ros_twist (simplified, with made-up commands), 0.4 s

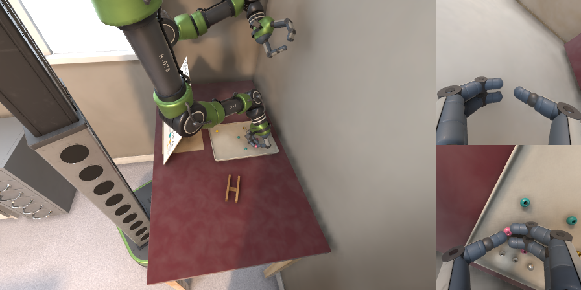R 492 -254 12, 1 -4 -100, -15 99 -4, 2, tips 0 -11 129, 12 11 131, -12 6 130. L 614 -196 422, 10 -99 -12, -43 7 -90, 16, tips 0 17 129, 12 -16 130, -12 -16 130. Base. Camera -34 -595 732, 41 49 -77, 78 -62 2

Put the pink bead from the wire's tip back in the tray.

right_twist: {linear: {x: 0.000, y: 0.000, z: -0.009}, angular: {x: 0.00, y: 0.00, z: 0.00}}
right_gripper: {position: 0.004}
right_thumb: {thumb_x: 0.000, thumb_y: -0.010, thumb_z: 0.003}
right_index: {index_x: 0.000, index_y: 0.016, index_z: 0.006}
right_middle: {middle_x: 0.000, middle_y: 0.005, middle_z: 0.000}
left_twist: {linear: {x: 0.001, y: 0.000, z: 0.000}, angular: {x: 0.00, y: 0.00, z: 0.00}}
left_gripper: {position: 0.016}
left_thumb: {thumb_x: 0.000, thumb_y: 0.000, thumb_z: 0.000}
left_index: {index_x: 0.000, index_y: 0.000, index_z: 0.000}
left_middle: {middle_x: 0.000, middle_y: 0.000, middle_z: 0.000}
cmd_vel: {linear: {x: 0.000, y: 0.000}, angular: {z: 0.000}}
